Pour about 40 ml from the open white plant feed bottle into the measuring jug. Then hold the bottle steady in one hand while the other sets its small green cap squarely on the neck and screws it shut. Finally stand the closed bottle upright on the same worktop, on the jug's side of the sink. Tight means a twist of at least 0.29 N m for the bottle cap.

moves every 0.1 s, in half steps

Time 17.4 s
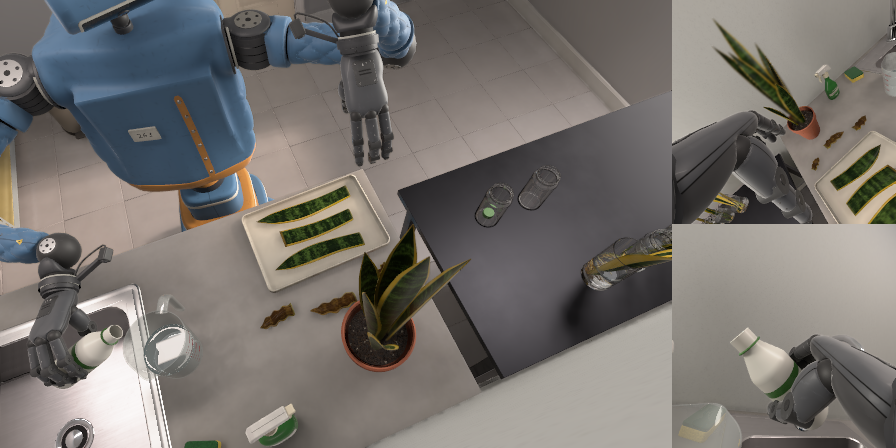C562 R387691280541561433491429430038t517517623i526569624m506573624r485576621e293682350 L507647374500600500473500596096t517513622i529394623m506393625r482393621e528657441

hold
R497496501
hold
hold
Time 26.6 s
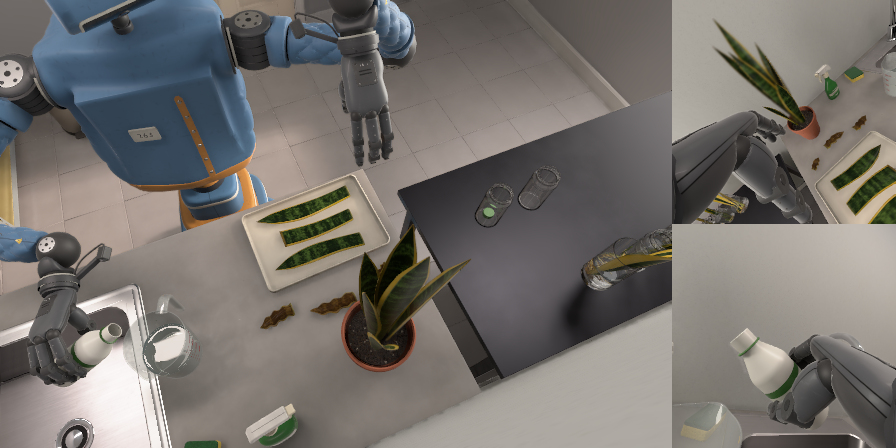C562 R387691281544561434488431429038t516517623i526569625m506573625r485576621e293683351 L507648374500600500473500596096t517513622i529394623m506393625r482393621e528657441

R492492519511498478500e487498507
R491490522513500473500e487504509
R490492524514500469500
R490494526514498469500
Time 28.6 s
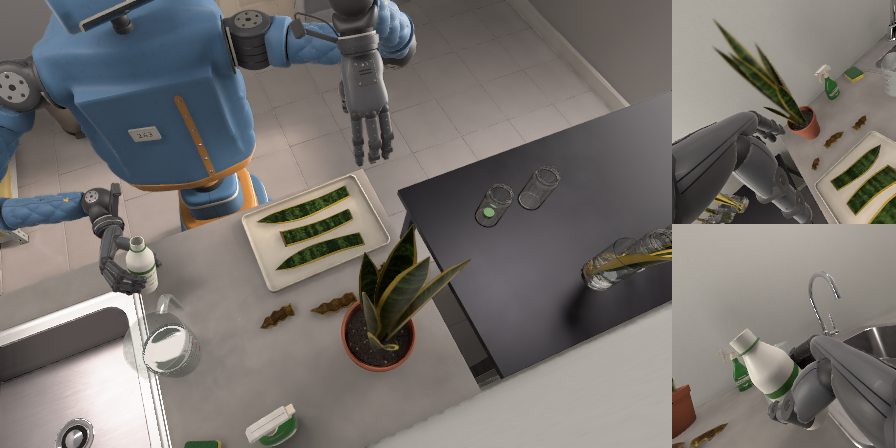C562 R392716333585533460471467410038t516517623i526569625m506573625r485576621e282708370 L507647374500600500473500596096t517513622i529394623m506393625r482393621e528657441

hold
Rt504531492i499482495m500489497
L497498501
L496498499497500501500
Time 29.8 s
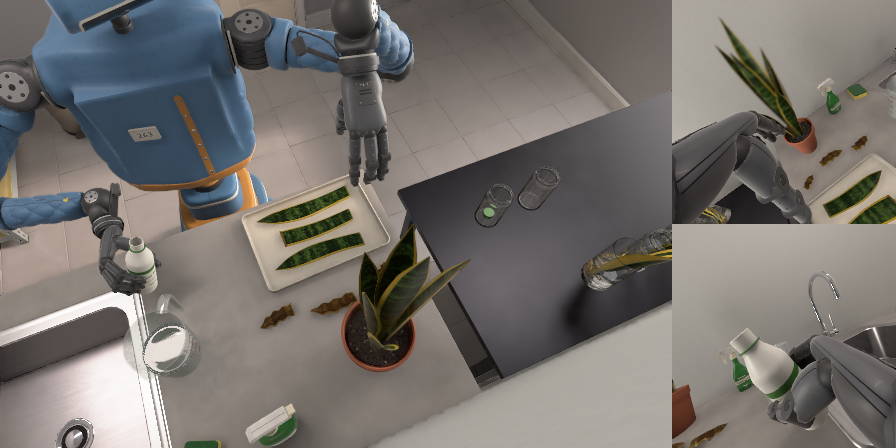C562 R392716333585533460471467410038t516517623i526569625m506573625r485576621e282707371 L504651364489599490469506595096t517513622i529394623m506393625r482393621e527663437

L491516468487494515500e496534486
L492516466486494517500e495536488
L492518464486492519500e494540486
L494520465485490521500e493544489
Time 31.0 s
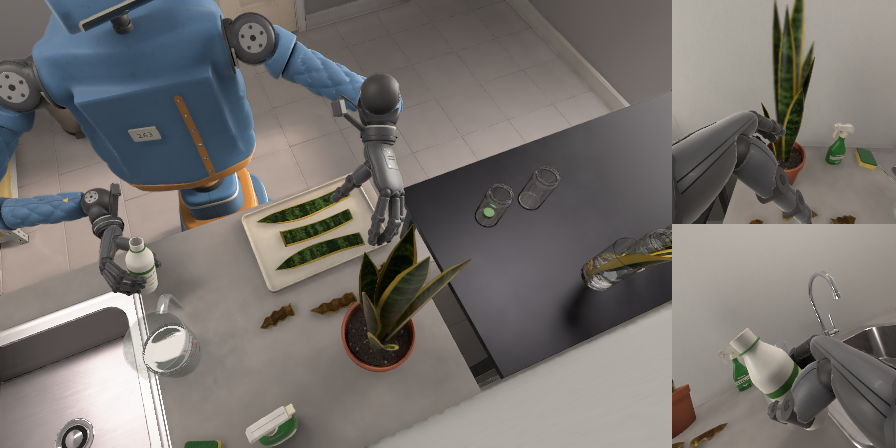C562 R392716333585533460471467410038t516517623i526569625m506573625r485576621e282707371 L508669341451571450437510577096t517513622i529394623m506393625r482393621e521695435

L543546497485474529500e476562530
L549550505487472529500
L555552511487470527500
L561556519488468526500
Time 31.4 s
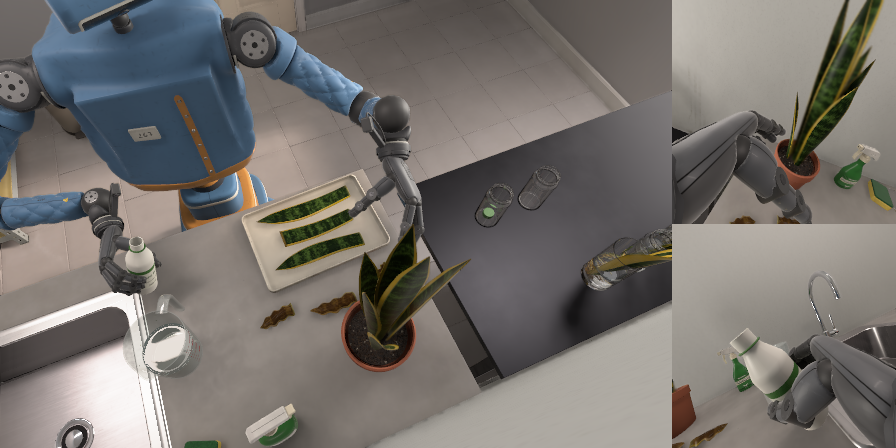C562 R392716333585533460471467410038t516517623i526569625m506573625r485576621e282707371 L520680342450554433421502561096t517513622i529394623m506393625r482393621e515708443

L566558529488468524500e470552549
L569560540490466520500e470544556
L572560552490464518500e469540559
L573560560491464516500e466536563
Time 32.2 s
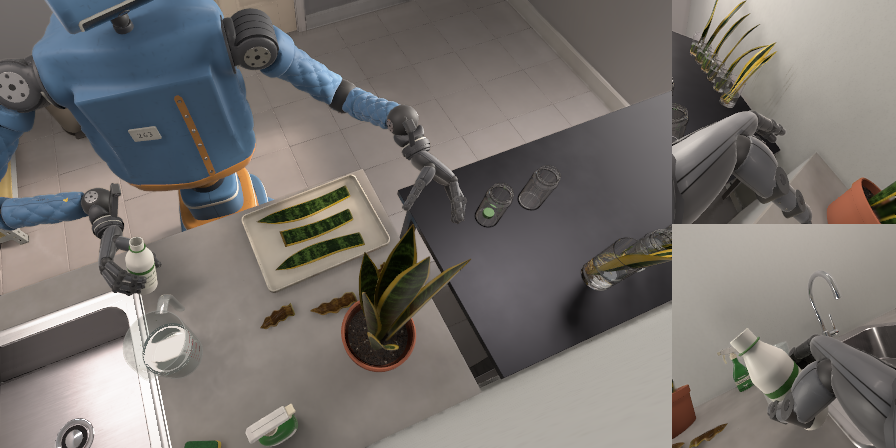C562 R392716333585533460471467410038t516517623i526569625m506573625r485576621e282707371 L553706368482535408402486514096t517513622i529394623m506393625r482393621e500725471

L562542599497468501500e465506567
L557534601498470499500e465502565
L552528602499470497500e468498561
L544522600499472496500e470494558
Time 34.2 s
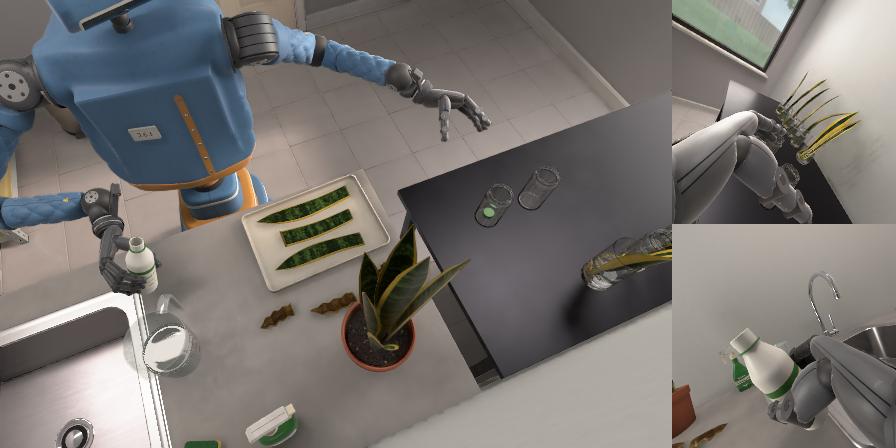C562 R392716333585533460471467410038t516517623i526569625m506573625r485576621e282707371 L579714430535534413407500463096t517513622i529394623m506393625r482393621e480717509

hold
L497494503
hold
hold
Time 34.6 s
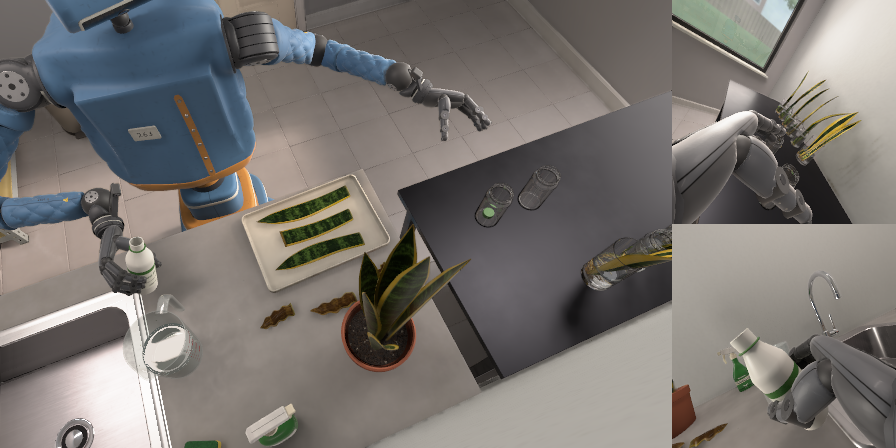C562 R392716333585533460471467410038t516517623i526569625m506573625r485576621e282707371 L579713430535534413407500463096t517513622i529394623m506393625r482393621e480716509

hold
L504508501
L512520502
L524538503
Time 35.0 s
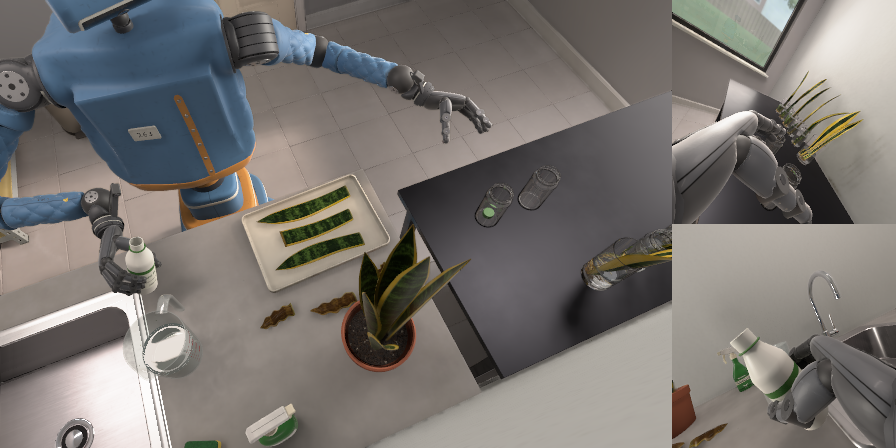C562 R392716333585533460471467410038t516517623i526569625m506573625r485576621e282707371 L581716430535534413407500463096t517513622i529394623m506393625r482393621e480717508

L534556504
L545574503
L549582503
L547576504
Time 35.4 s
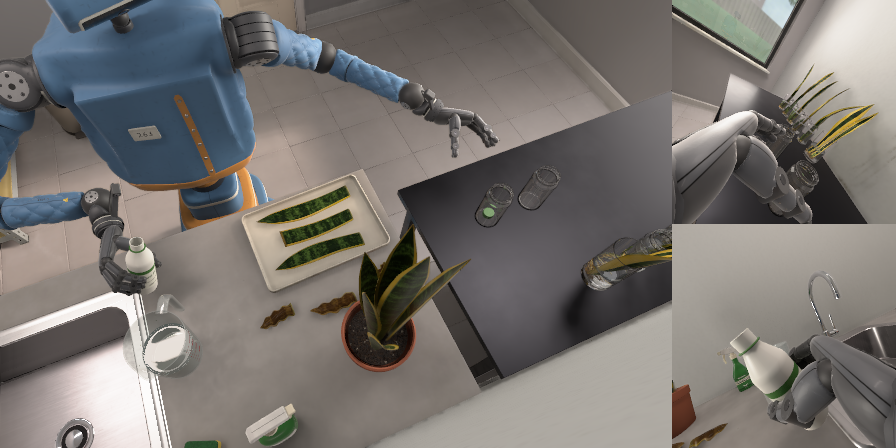C562 R392716333585533460471467410038t516517623i526569625m506573625r485576621e282707371 L591733430534534413407500463096t517513622i529394623m506393625r482393621e485718504

L539562504
L528544504
L516526503
L508510502
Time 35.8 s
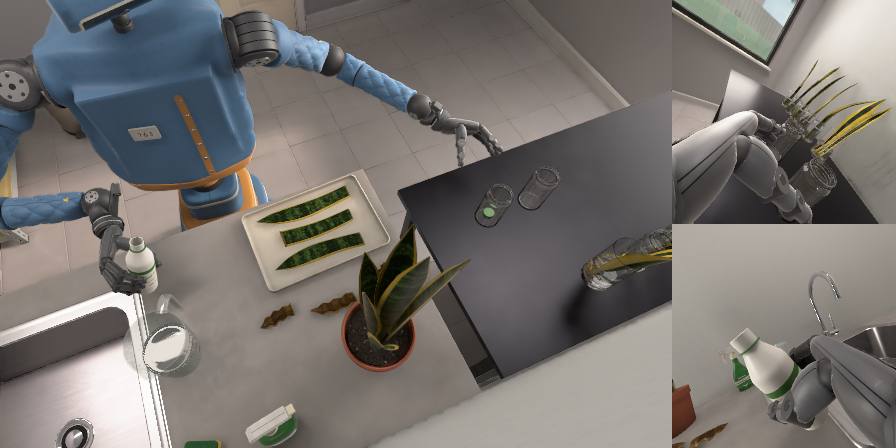C562 R392716333585533460471467410038t516517623i526569625m506573625r485576621e282707371 L597743430535534413407500463096t517513622i529394623m506393625r482393621e490717500

hold
L497496501
hold
hold
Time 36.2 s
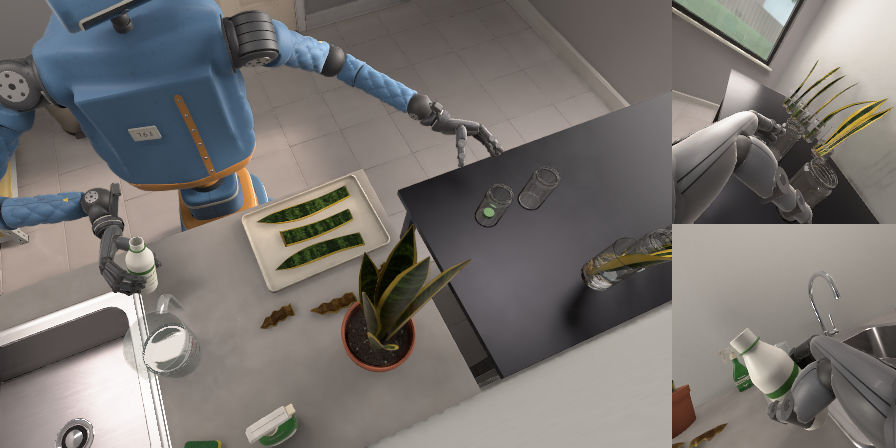C562 R392716333585533460471467410038t516517623i526569625m506573625r485576621e282707371 L597743431535534413407500463096t517513622i529394623m506393625r482393621e490718499

L501504498
L503512490
L508522481
L510532474
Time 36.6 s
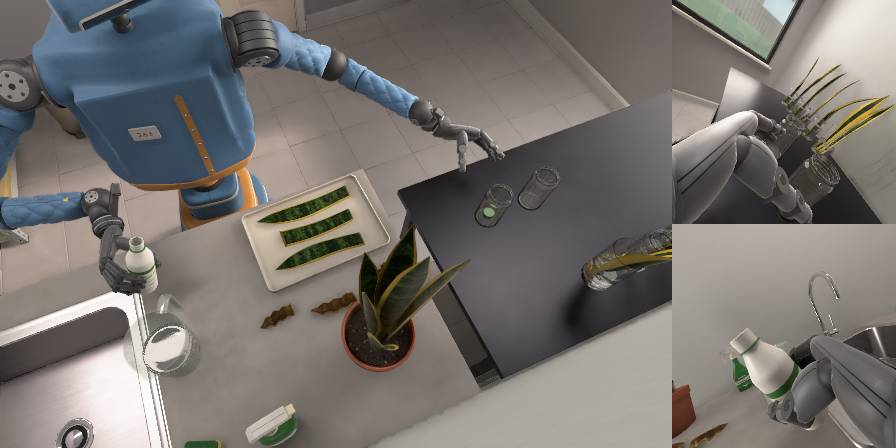C562 R392716333585533460471467410038t516517623i526569625m506573625r485576621e282707371 L599747427535534413407500463096t517513622i529394623m506393625r482393621e492719496

L514540467
L518546464
L517542465
L513536473
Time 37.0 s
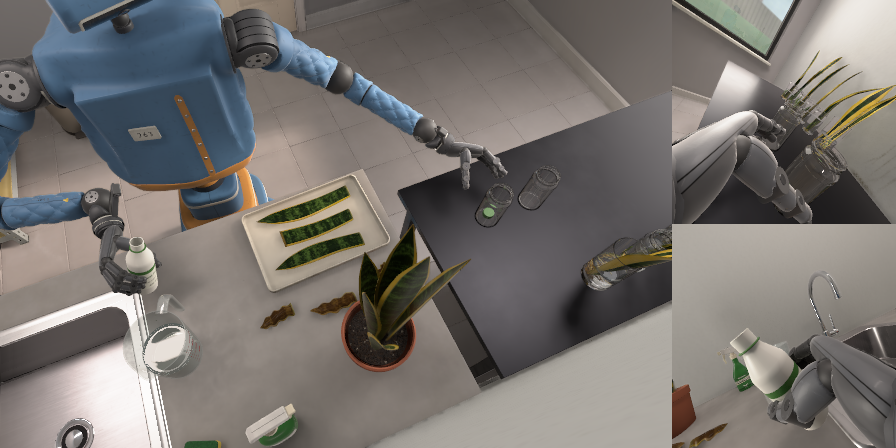C562 R392716333585533460471467410038t516517623i526569625m506573625r485576621e282707371 L603757420535534413407500463096t517513622i529394623m506393625r482393621e496722486

Rt502531492m500490497 L508524480
L504514489
L499504496
L498500499
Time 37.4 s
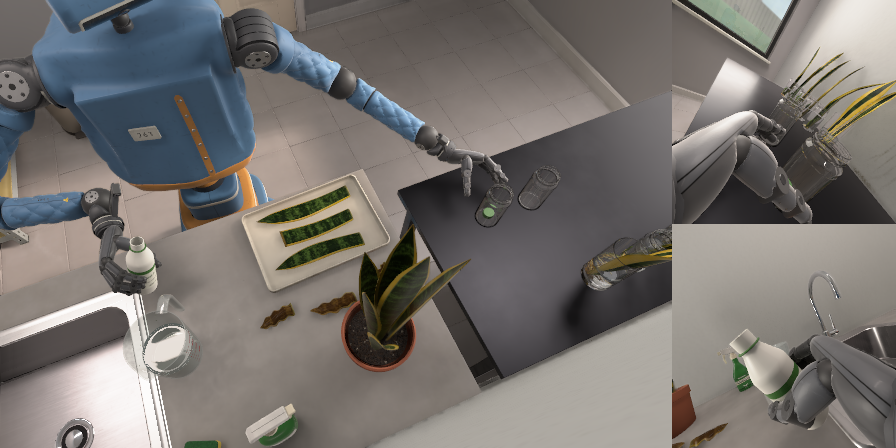C562 R392716333585533460471467410038t516517623i526569625m506573625r485576621e282707371 L604760417535534413407500463096t517513622i529394623m506393625r482393621e498722482

hold
hold
hold
L501496496t500496501i500504501m500505500r500505500
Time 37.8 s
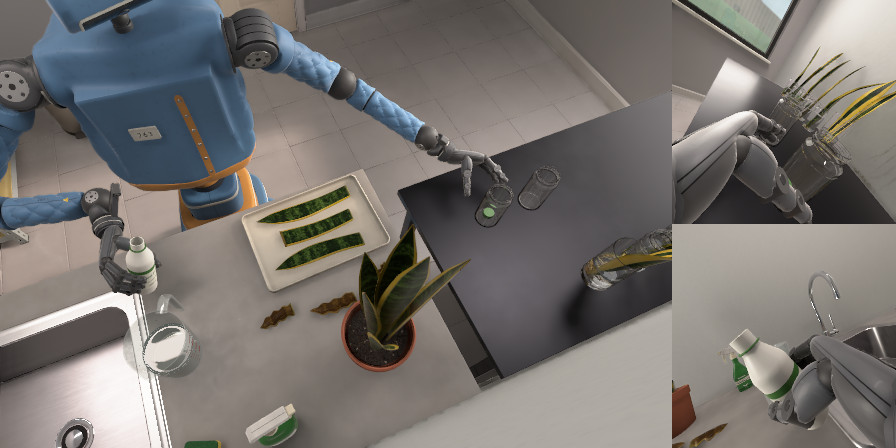C562 R392716333585533460471467410038t516517623i526569625m506573625r485576621e282707371 L604761417535534413407500463096t517513622i529394624m506393625r482393621e498722481

L503500490t500492502m500503500
L506504481t500499500i500501500r500501500
L506508473t500496501i500503501m500501500r500501500
L511510464t500501500i500501500m500502500
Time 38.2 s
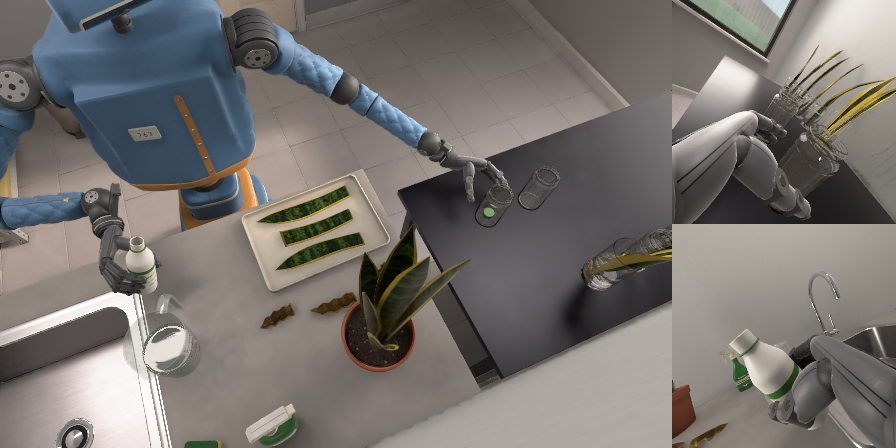C562 R392716333585533460471467410038t516517623i526569625m506573625r485576621e282707371 L606762412535534413407500463093t517507623i529399625m506397625r482397621e500722477

Rt504531492 L512512460
L511510464
L509510469
L507504479
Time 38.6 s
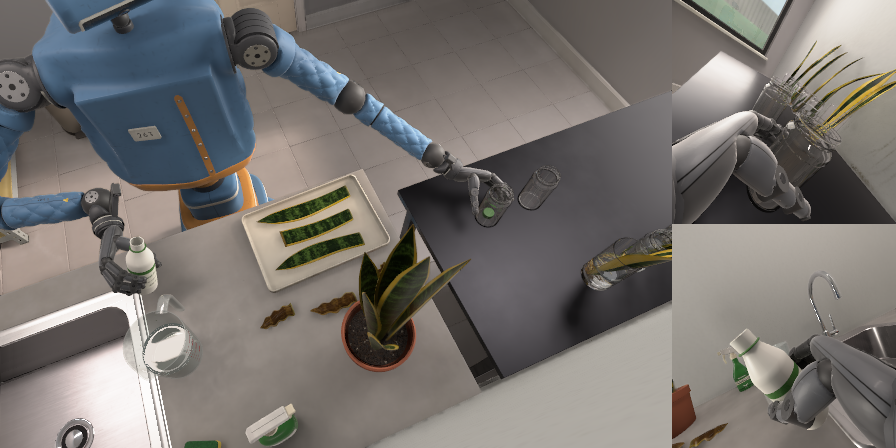C562 R392716333585533460471467410038t516517623i526569625m506573625r485576621e282707371 L609766404535534413407500463094t517508623i529399624m506398625r482398621e505721467

L504500487
L500500494
hold
hold
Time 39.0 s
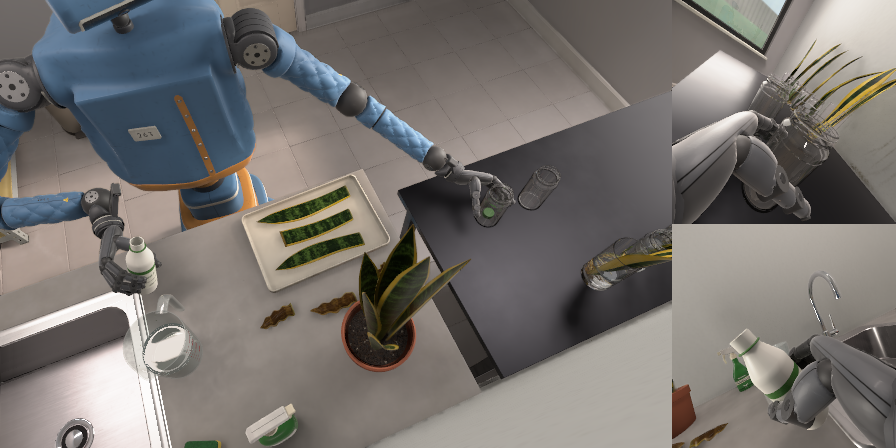C562 R392716333585533460471467410038t516517623i526569625m506573625r485576621e282707371 L609766403535534413407500463094t517508623i529399624m506398625r482398621e506721464

Lt500497500i500504500m500503500r500503500
Lt500494500i499506500m500505500r500505500
Li499506500m500505500r500505500
Lt500495500i499506500m500505500r500505500
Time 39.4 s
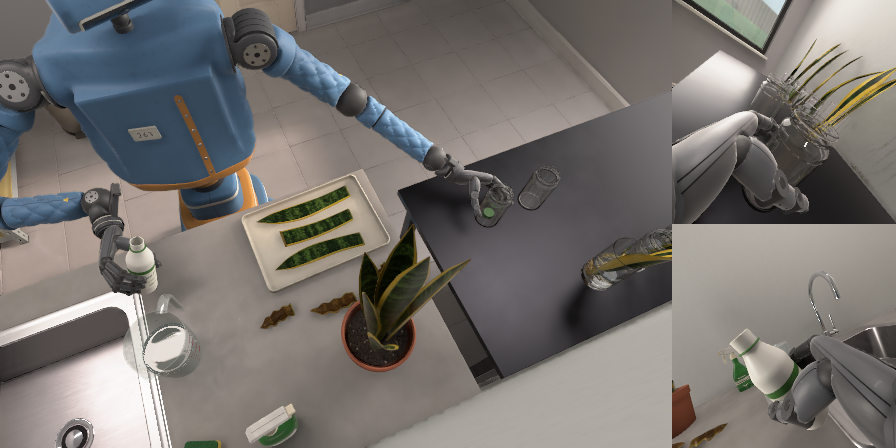C562 R392716333585533460471467410038t516517623i526569625m506573625r485576621e282707371 L609766403535534413407500463082t517502623i528405625m506403625r483403621e506721464

Lt500495500i499506500m500505500r500505500
Lt500494500i499506500m500505500r500505500
Lt500495500i499506500m500505500r500505500
Lt500495500i499506500m500505500r500505500
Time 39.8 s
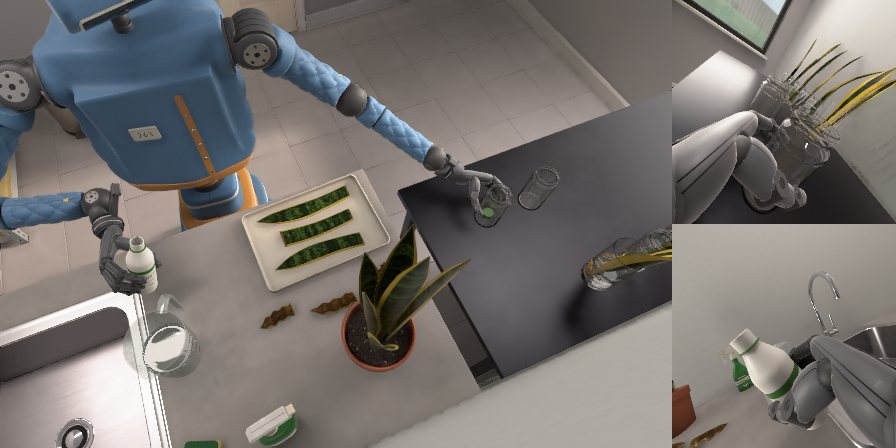C562 R392716333585533460471467410038t516517623i526569625m506573625r485576621e282707371 L609766403535534413407500463070t517497623i527412624m506409625r484410621e506721464

Lt500499500i500501500m500505500r500505500
Lm500505500r500505500
Lt500492500i500504500m500501500r501506500
Lt501477500i499512500m500504500r500502500
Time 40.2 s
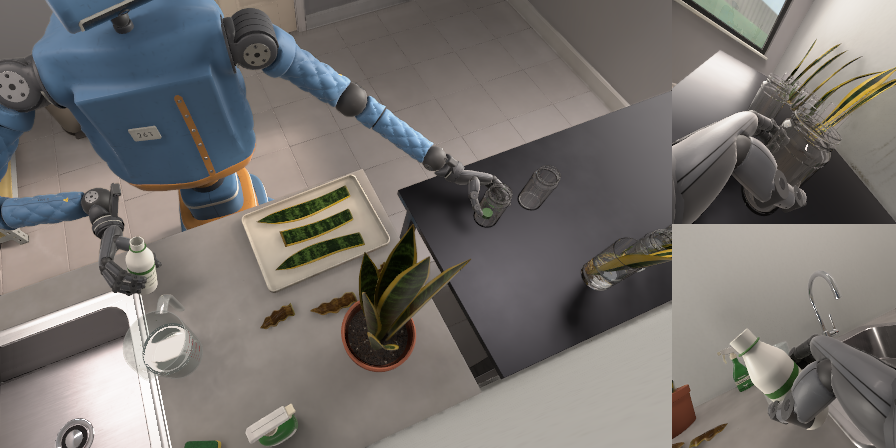C562 R392716333585533460471467410038t516517623i526569625m506573625r485576621e282707371 L609766403535534413407500463067t517497623i527414624m506412625r484413621e506721464

Lt502464496i499518499m500507499r500503500
Lt502462495i499519499m500509499r500505500
Li498521498m500511499
hold
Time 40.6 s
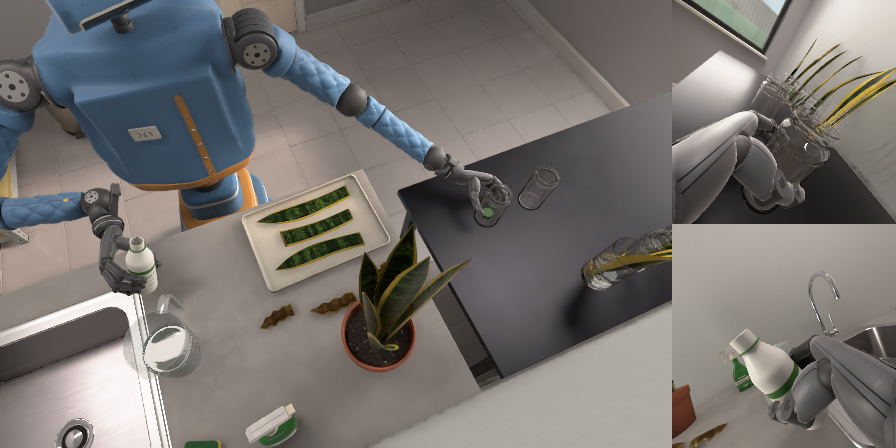C562 R392716333585533460471467410038t516517623i526569625m506573625r485576621e282707371 L609766403535534413407500463065t517494624i527414625m506412625r484412621e506721464

hold
Rt505531492 L497492501
L497486501
L497478501503500497500
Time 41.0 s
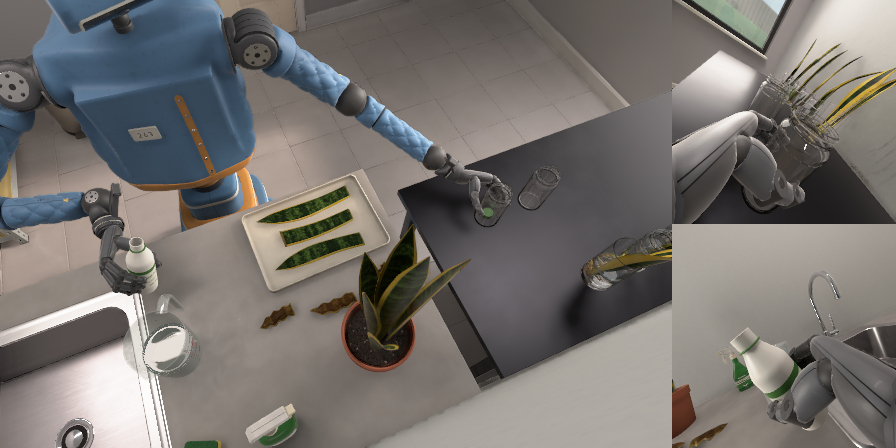C562 R393716333585533460471467410037t517517623i526569625m506573625r485576621e282707371 L609765403535535413407500463065t516494624i527414625m506412625r484412621e505721465

L497474501508502494500
L497474501514504490500
L499474504521506488500
L497480503526508485500
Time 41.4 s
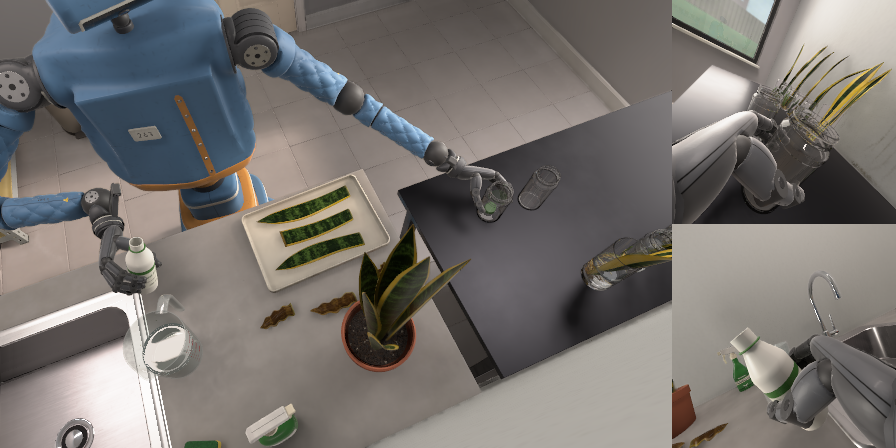C562 R392716333585533460471467410037t517517623i526569625m506573625r485576620e282707371 L609761403535543417406512467065t516494624i527414625m506412625r484412621e504722467

L495484503529508480500
L495488503531508480500t504464494
L497488503531508480500
L497488503531510480500
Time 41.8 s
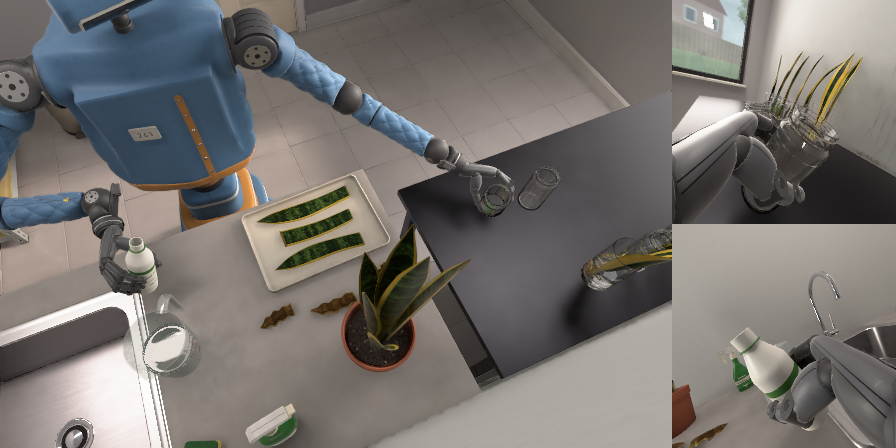C562 R392716333585533460471467410037t517517623i526569625m506573625r485576621e282707371 L609760404537556426408532478064t517494624i527414625m506412625r484412621e503723468

L495492503531510480500
Rt502531492 L496490501531508480500
L495492503531508480500
L495492503531508480500
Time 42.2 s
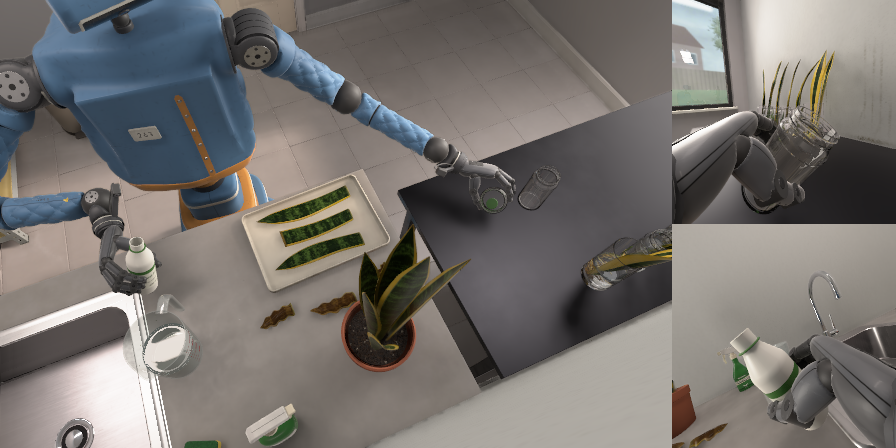C562 R392716333585533460471467410037t516517623i526569625m506573625r485576621e282707371 L609760404542567439413549494064t517494624i527414625m506412625r484412621e502723469

L495494503531508480500
L496494501531510480500
L496496501531510480500
L495496503531508480500
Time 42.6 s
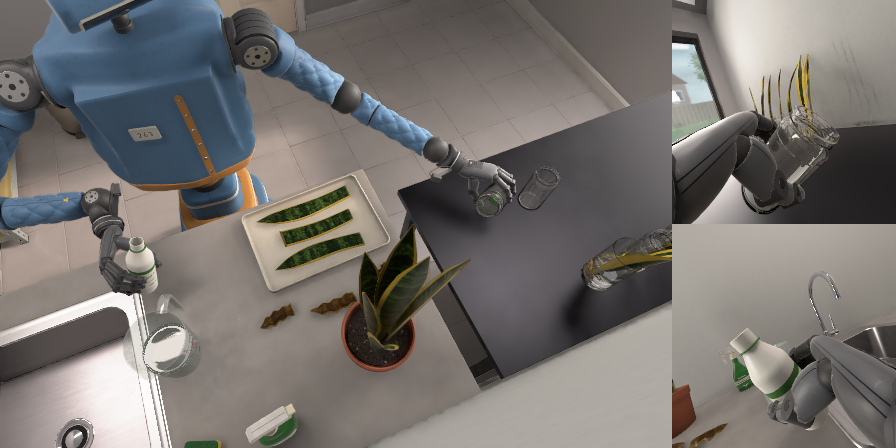C562 R392716333585533460471467410037t516517623i526569625m506573625r485576621e282707371 L608760405548574453421560513064t517494624i527414625m506412625r484412621e502724469

L493500502531508480500
L495500503531508480500
L495502503531508480500
L496504501531510480500
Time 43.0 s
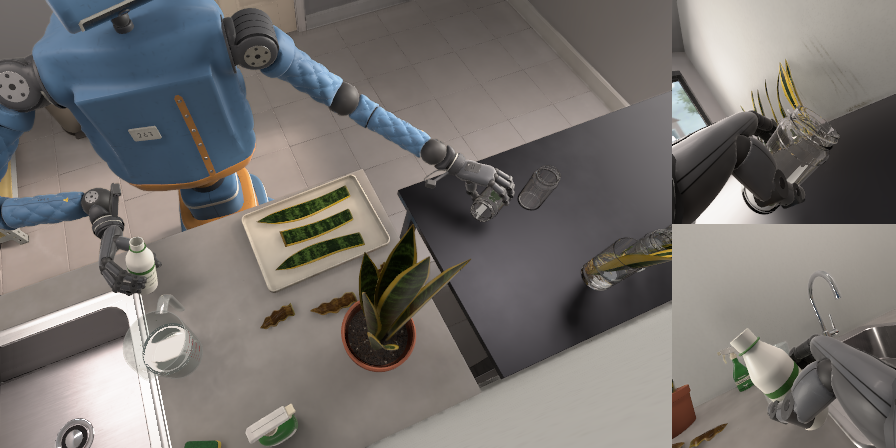C562 R392716333585533460471467410037t516517623i526569625m506573625r485576621e282707371 L608761406557576468432565533064t517494624i527414625m506412625r484412621e500725469

L494504500531510480500
L496502501531508480500
L496502501531508480500
L496500499531508482500
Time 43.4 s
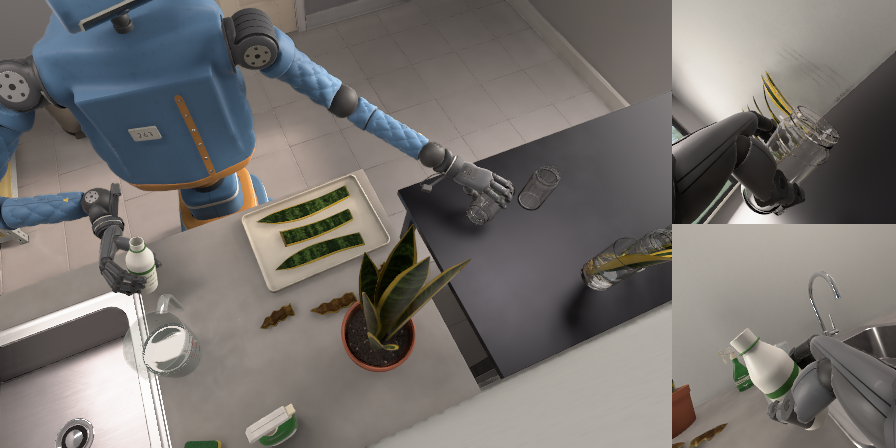C562 R392716333585533460471467410037t516517623i526569625m506573625r485576621e282707371 L608763406566573482445564553064t517494624i527414625m506412625r484412621e499726468

L497498497528508484500
L499496496524506484500
L499496496521506488500
L499496497518504491500
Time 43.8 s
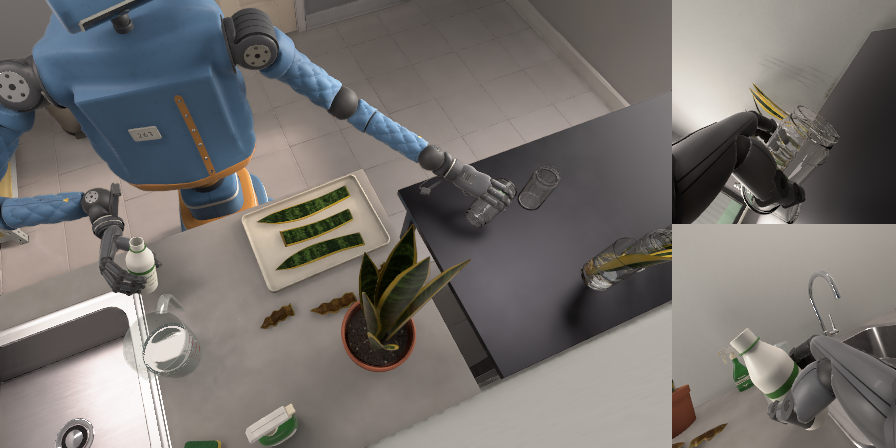C562 R392716333585533460471467410037t516517623i526569625m506573625r485576621e282707371 L609763405573568491454558567064t517494624i527414625m506412625r484412621e499726466

L498494499513504491500
L497496497511504491500
L497496497511502491500
L497496497511502493500
